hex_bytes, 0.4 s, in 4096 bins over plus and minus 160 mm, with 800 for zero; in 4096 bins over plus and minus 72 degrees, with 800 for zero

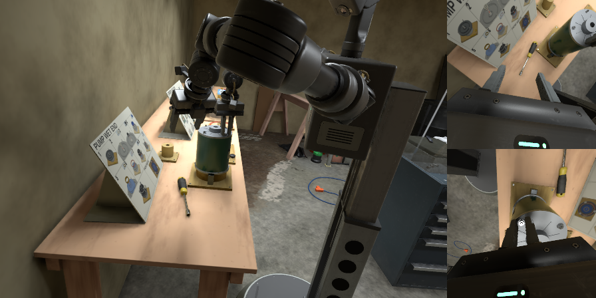R 47 357 1018, 0 100 0, -94 0 -34, 16. L -85 257 753, -24 87 44, 88 0 48, 65. Base. Camera 575, 4 39 92, 99 -10 0

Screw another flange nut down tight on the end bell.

7FF8037FC8007FB2AAD9F800800800800800800696800800800
